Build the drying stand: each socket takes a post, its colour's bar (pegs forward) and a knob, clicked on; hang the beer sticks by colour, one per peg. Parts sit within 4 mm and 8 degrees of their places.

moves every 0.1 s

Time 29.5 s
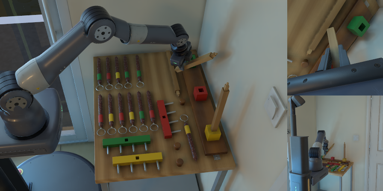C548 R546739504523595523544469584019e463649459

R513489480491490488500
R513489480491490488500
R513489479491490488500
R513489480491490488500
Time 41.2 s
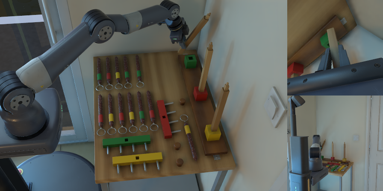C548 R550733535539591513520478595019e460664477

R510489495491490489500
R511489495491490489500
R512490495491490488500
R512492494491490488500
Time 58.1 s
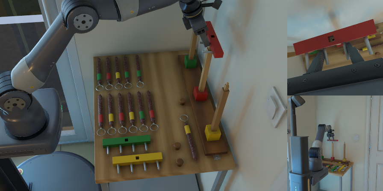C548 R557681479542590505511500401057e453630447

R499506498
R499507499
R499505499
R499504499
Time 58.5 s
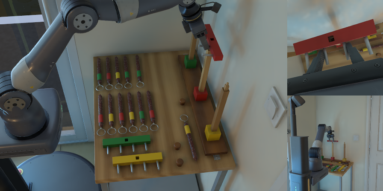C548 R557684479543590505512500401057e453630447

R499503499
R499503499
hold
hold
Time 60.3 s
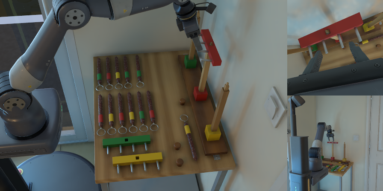C548 R549680476538592505500505400070e448625445

R470497470506515508500
R472514466506515508500
R475523464506515509500
R476526464506515509500
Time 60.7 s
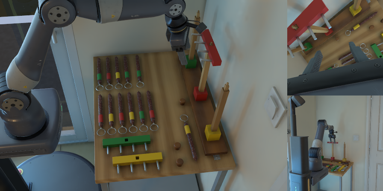C548 R538686461528596506477513404070e441618438

R477527465506515508500
R477528466506515508500
R479527467506515508500
R479528466506515508500
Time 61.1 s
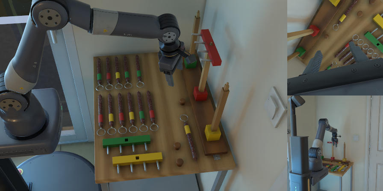C548 R528699447518598510453518414070e438615432

R479529466506515508500
R479528468506515508500
R479529468506515508500
R479529467506515508500
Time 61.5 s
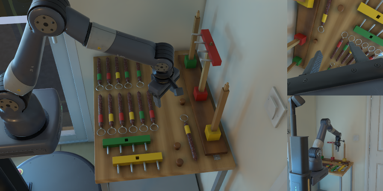C548 R519712432509598517432518429070e439615425

R480528467506515508500
R479529467506515508500
R479529468506514508500
R480528469506514508500
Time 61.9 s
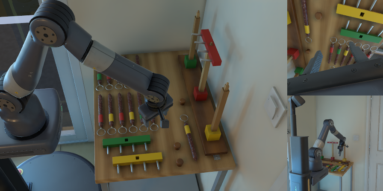C548 R510725418502597525416515447070e442617417

R480529468506515508500
R480530467505515508500
R480530468506515508500
R481529470506515508500
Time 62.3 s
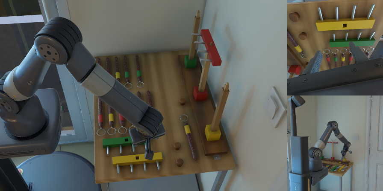C548 R502738405497594535405508470070e446623406

R482529471505515508500
R484530474505514507500
R489527483504510505500
R493523491502506503500
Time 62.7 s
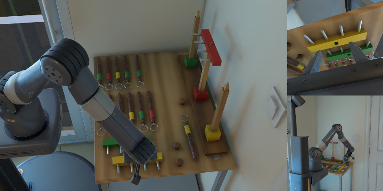C548 R496751395495591542401500488070e451631395

R497513497
hold
R500499500500500500500
hold
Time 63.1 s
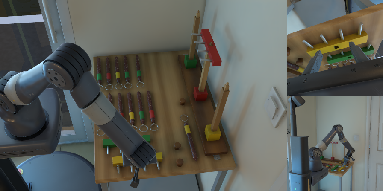C548 R496753395495591542401500489070e452633394

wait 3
R499499501
hold
R500500501
hold
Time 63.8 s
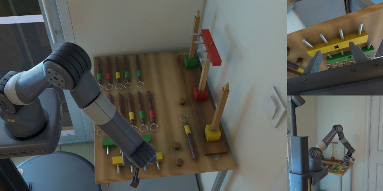C548 R496753395495591542401500489070e452633394

hold
R499499500
R499505500
R498515500
R499520501
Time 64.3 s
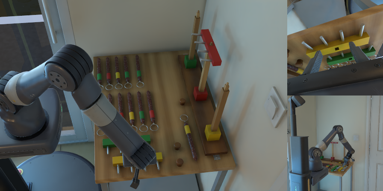C548 R496756395495591542401500489070e454635393

R499520500
R499516500500500500500
R499512500
R500506500
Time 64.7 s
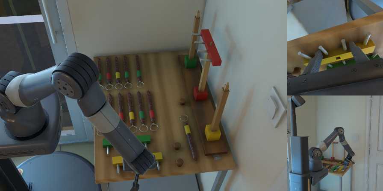C548 R496763395495590542401500489070e457640391

R500502500
hold
R499499500500500500460
R499499500500500500460
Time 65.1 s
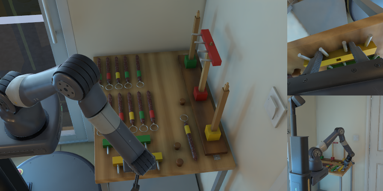C548 R496764395495591542401500489066e457640391

R499499500500500500460
R499500501500500500460
R499500501500500500490
R499500500500500500490
R499500500500500500490
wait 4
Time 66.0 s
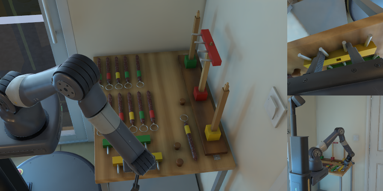C548 R496764395495590542401500489057e457640391

R501482501500504500500
R504465503500509500500
R511457506500514500500
R518457510500517500500
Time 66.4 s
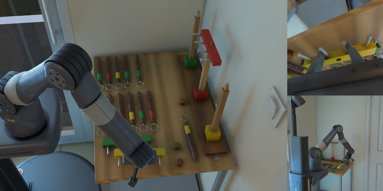C548 R498752396500591542400499502057e452632395

R524458512500518500500
R527460514501519500500
R529462515501519500500
R529463515501518500500
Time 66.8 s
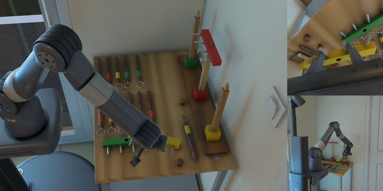C548 R510735402512591540405499530057e446624402

R529463515500519499500
R529464515500519499500
R530463515500519500500
R529464514501519500500
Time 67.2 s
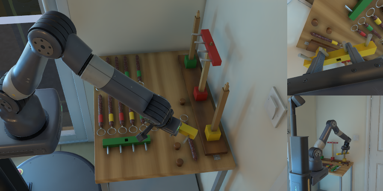C548 R523719409522591535417499556057e442619409

R530463514501519499500
R530463515500519500500
R529463515500519500500
R529463514500519499500
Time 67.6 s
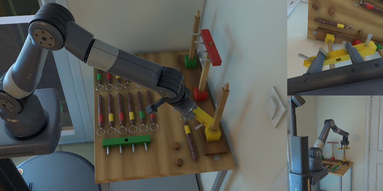C548 R537703415531591527437499577057e442618415

R528464514501518499500
R529465514501518500500
R529465514500519500500
R530464515500519499500
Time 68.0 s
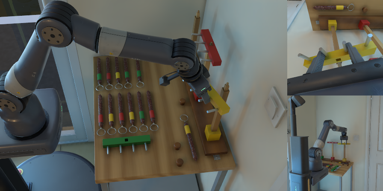C548 R550688421537591517461499592057e445620420

R530465515500519499500
R528472514500518500500
R520490510501513499500
R511506505501508499500
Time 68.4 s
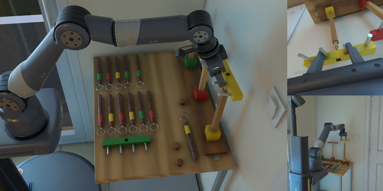C548 R562678427540591507485499599057e453626424

R504507501500504499500
R501502500
R499499500
hold
hold
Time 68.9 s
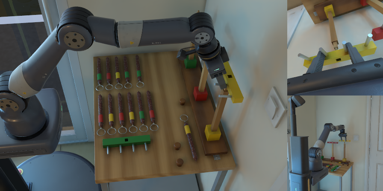C548 R563680428541591505489500599057e454627425

R498502499
R497505499
R497506499
R497506499
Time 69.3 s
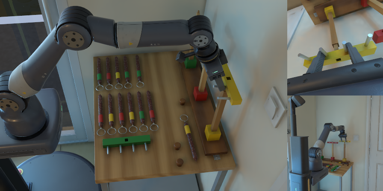C548 R563683427541591505488500599057e454627425

R500506499
R501505499
R500504500
R499502500
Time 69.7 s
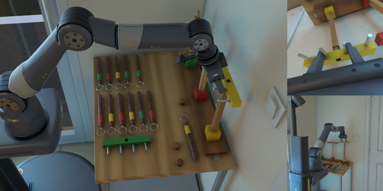C548 R563685427541591505488500599057e454627425

R499500500
hold
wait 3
R498499499
hold
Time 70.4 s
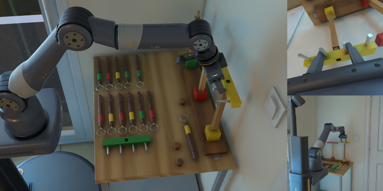C548 R563686427541591505488500599057e454627425

hold
hold
R499504499
R499509499
R499509500
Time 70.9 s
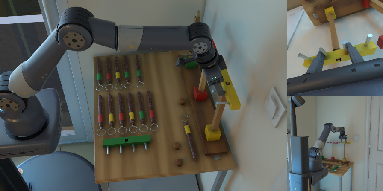C548 R563688427541591505488500599057e454627425

R499507500500500500513
R499503500
hold
hold
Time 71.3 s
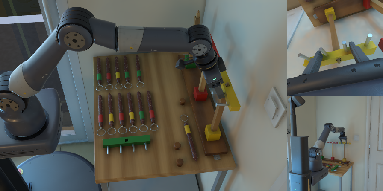C548 R563690427541591505488500599070e455628425

hold
hold
hold
hold
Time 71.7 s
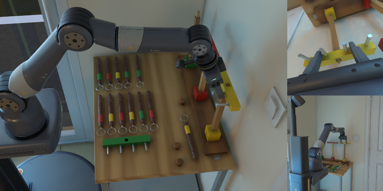C548 R563690427541591505488500599070e455628425

hold
hold
hold
hold
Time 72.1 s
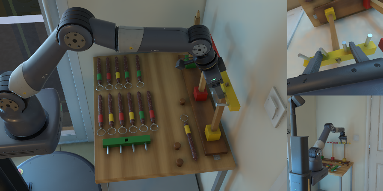C548 R563690427541591505488500599070e455628425

hold
hold
hold
hold
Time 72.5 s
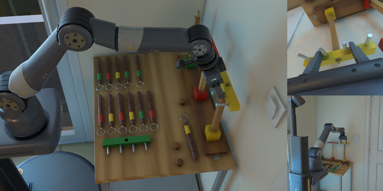C548 R563690427541591505488500599070e455628425

hold
hold
hold
R491486499501498499500
R482475498501494499500
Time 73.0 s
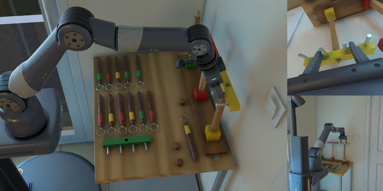C548 R562688427541591506487499599070e453626424

R471479496501489498500
R464495495502484498500
R461507494503482498500
R463516494503483499500
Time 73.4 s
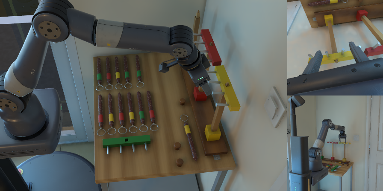C548 R548684425542589518466497594070e440616421

R465521494502483499500
R465523494502482498500
R466524495503483498500
R466525495503483498500
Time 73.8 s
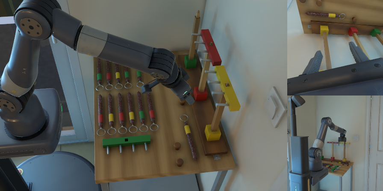C548 R533694423538587532443495582070e433612418

R467527494502482498500
R468527495502482498500
R470528495503482499500
R470530495503482499500
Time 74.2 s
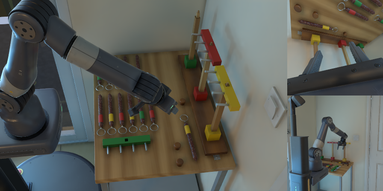C548 R519707421530584545423494564070e432612414

R470531495502482498500
R470531495502482498500
R471530496502482498500
R471532496502482498500
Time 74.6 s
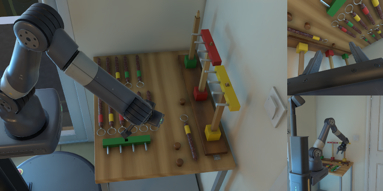C548 R506720419520581555409494541070e436615409

R472532495502483498500
R472533495503482498500
R473532495503482498500
R473533495502482498500
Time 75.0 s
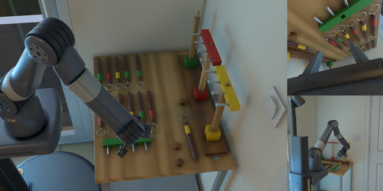C548 R494735417507578562401497515070e443622402

R475534495502483498500
R477534496502484499500
R485528497501488499500
R491522499501492499500
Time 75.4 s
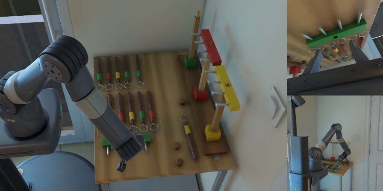C548 R485749416494576564400499492070e451630396

R496513500
hold
hold
hold
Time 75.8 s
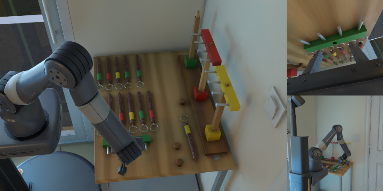C548 R484752416492576565401499489070e453633395

hold
hold
hold
R500500500
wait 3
R500510501499500500500
R500520501
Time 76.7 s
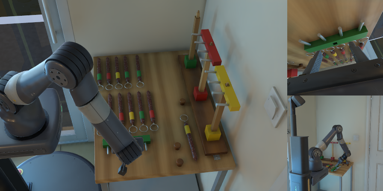C548 R485754416492576564401499489070e454634395

R500521500
R499517500
R499514500
R499510500
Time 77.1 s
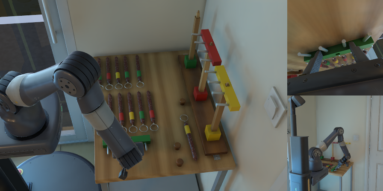C548 R485762416492576564401499489070e458640393

hold
hold
R499499500500500499460
R499500500500500499460
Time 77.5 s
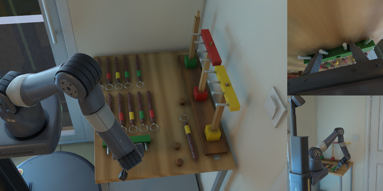C548 R485763416493577564401500489069e458641393

R500500500500500500460
R500499500500500500460
R499499500500500500490
R499499500500500500490
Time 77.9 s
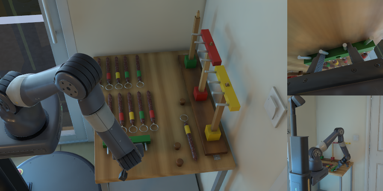C548 R485763416493577564401500489057e458641393

R499499500500500500490
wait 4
R501482502500503500500
R502463506500507500500
R504454515500511500500
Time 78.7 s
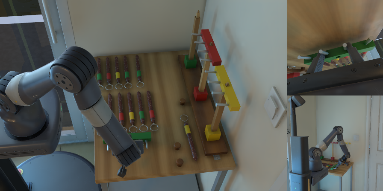C548 R485756417496577564400500494057e454634395

R507453523501515500500
R509453528501516500500
R510456530501516500500
R511456533500516500500
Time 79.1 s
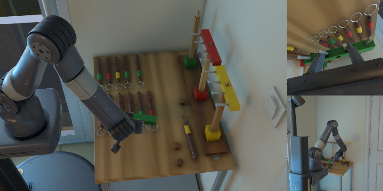C548 R489736428511577563402500518057e441619407

R512457534500516500500
R512459534501516500500
R513460535501516500500
R514461535501516500500
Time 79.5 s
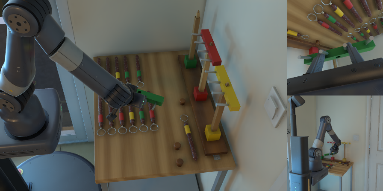C548 R495718444526577558409499541057e426609419

R515462536501516500500
R517464537501516500500
R518465538500516500500
R519467538500516499500
